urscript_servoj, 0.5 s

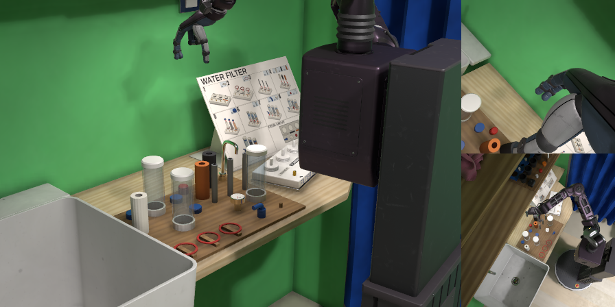R joints 133 40 -117 106 89 -65 63, 525 -123 407, 0 0 -100, 100 3 0, 70, tips 13 -2 104, 20 81 105, 5 80 105, -8 34 55, -18 33 51. Torso joints 720. Base. Camera -425 1012 733, 55 -75 -36, -81 -59 0
servoj([2.3200, 0.7010, -2.0417, 1.8470, 1.5474, -1.1423, 1.1040])
rq_move(34)
set_thumb([0.013, -0.002, 0.104])
set_index([0.020, 0.081, 0.105])
set_middle([0.005, 0.080, 0.105])
set_ring([-0.008, 0.034, 0.055])
set_little([-0.018, 0.033, 0.051])
set_torso([0.720])
set_base([0.000, 0.000, 0.0000])

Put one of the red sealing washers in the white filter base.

servoj([2.1800, 0.7872, -2.1314, 2.1710, 1.2175, -0.9790, 1.2881])
rq_move(53)
set_thumb([0.013, 0.001, 0.104])
set_index([0.020, 0.078, 0.106])
set_middle([0.005, 0.078, 0.105])
set_ring([-0.008, 0.034, 0.056])
set_little([-0.017, 0.033, 0.050])
